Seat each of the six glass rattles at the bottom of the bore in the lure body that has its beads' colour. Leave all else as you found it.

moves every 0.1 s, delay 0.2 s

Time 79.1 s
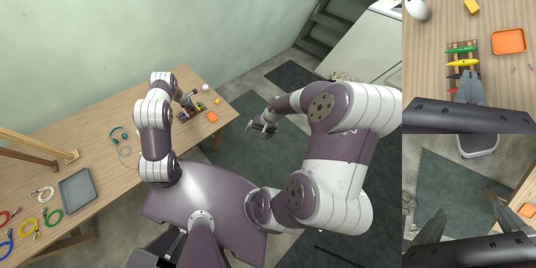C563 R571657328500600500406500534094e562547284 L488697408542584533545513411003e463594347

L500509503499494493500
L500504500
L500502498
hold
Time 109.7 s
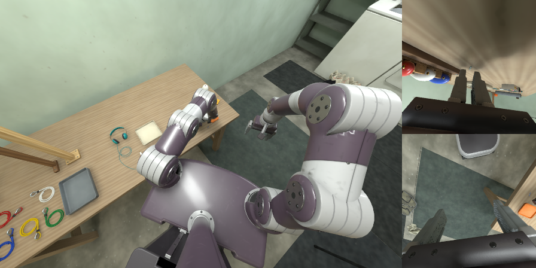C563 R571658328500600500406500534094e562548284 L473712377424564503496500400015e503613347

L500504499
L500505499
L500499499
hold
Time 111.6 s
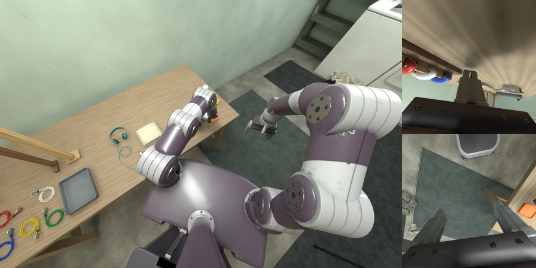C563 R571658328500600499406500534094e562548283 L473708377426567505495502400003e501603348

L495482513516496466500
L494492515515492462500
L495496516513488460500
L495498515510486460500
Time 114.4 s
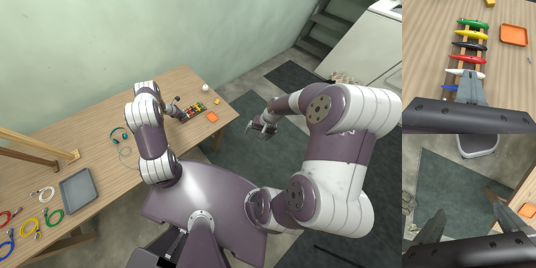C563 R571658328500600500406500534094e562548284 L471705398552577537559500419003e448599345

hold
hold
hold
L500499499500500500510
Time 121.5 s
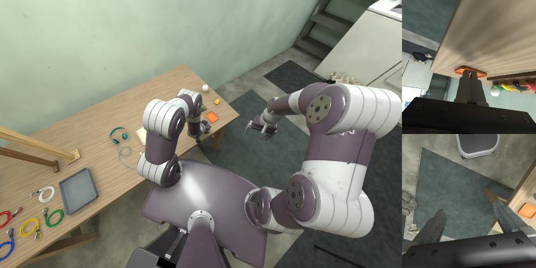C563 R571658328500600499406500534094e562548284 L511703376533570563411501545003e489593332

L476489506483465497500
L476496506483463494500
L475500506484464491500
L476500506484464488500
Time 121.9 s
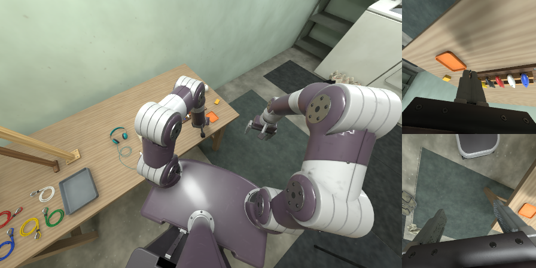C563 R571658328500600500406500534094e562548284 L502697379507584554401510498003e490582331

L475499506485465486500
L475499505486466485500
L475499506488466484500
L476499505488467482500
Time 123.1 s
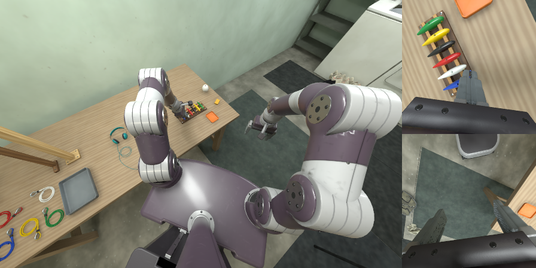C563 R571658328500600500406500534094e562548284 L472697387534591523513520403003e457584341

L478507505497474478500
L482512504498478481500
L489512502499485488500
L495509500500492495500
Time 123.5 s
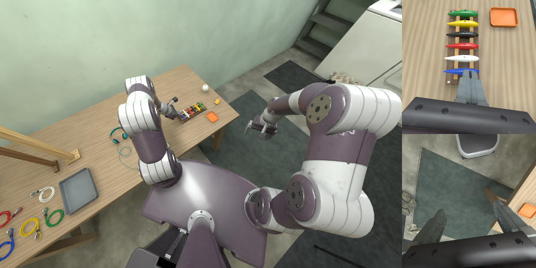C563 R571658328500600500406500534094e563548284 L464700390549581533550505413003e446590340

L499504499
L500501499500500500500
hold
hold
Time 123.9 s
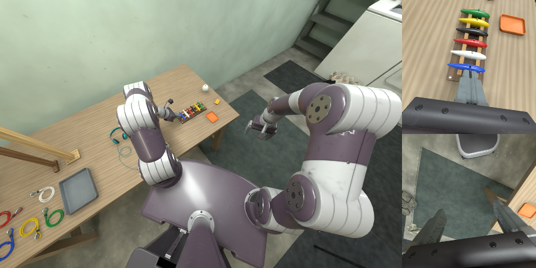C563 R571658328500600500406500534094e562548284 L461703390552577538559500419003e442597340

hold
hold
L501498498
L502498498
hold
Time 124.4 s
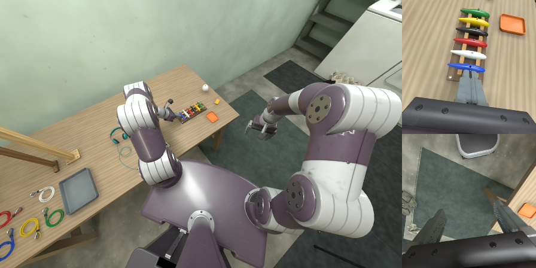C563 R571658328500600500406500534094e563548284 L461703390552577538559500419003e442596340

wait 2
L501499500
L503500501
L504500502
L505500503
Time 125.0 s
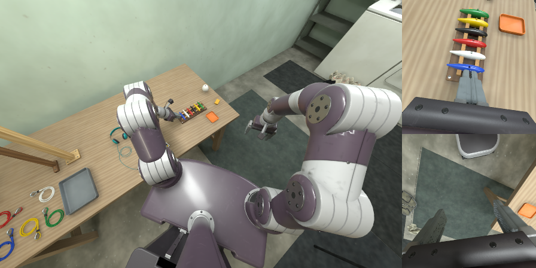C563 R571658328500600500406500534094e563548284 L462703390552577538559500419003e442597340

L505500503
L505500502
L504500501
L502502500
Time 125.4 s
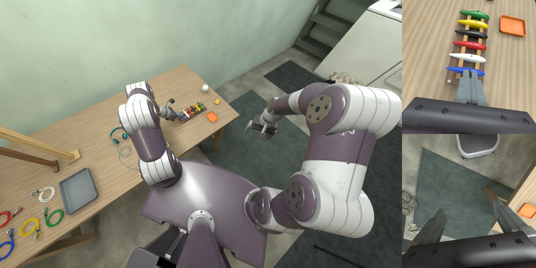C563 R571658328500600500406500534094e562548284 L464704392552577538559500419003e443597341

L500503499
L500503499
L500503499
L500504499
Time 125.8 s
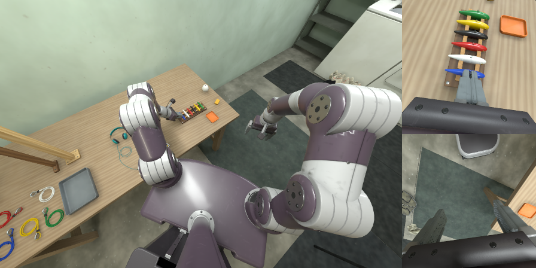C563 R571658328500600500406500534094e562548284 L464705392552577538559500419003e444598341

hold
hold
hold
L500499499500500500510
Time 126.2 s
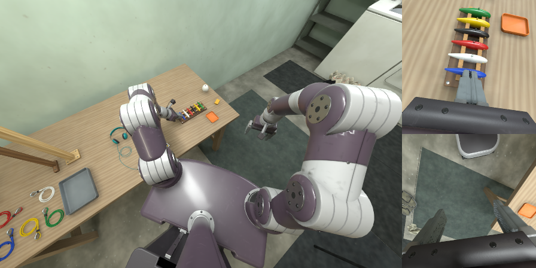C563 R571658328500600500406500534094e562548284 L464706392552577538559500419003e444600341

L500499499500500500508
hold
hold
L500494498
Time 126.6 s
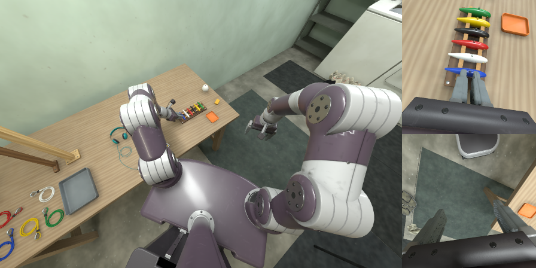C563 R571658328500600500406500534094e563548284 L464707392552577538559500419011e444600341

L499485497
L494473493500500500529
L485460488
L481459485
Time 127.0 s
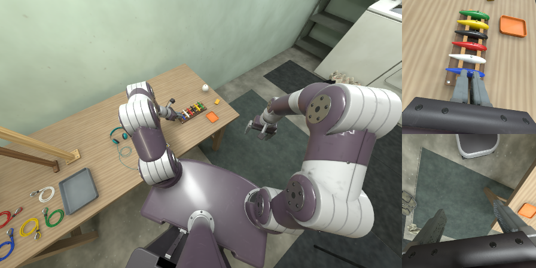C563 R571658328500600499406500534094e562548284 L463701391552577538559500419026e443594340

L484469487
L491482491
hold
hold
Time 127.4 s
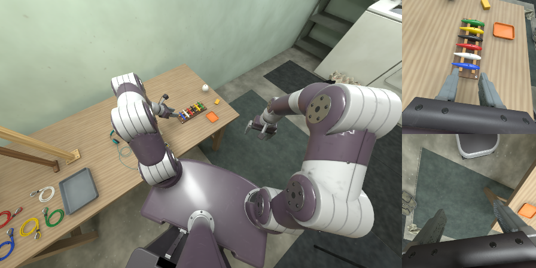C563 R571658328500600500406500534094e563548284 L457688387552577538559500419040e440583335

L500499499
hold
hold
hold
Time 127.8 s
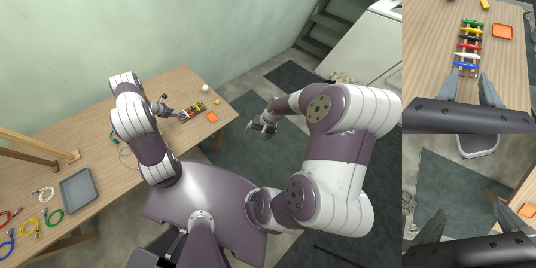C563 R571658328500600500406500534094e563548284 L456688386552577538559500419040e439582334

hold
hold
hold
hold
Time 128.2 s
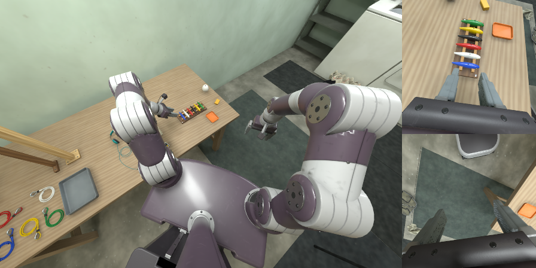C563 R571658328500600500406500534094e563548284 L456688386552577538559500419040e439582334

hold
hold
hold
hold
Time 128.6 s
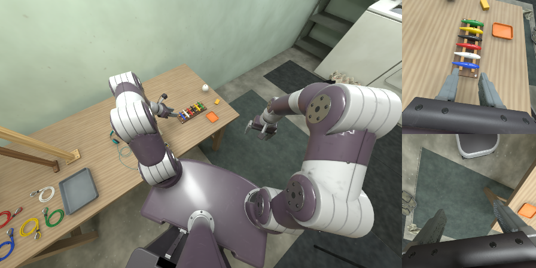C563 R571658328500600500406500534094e563548284 L456688386552577538559500419040e439582335

done
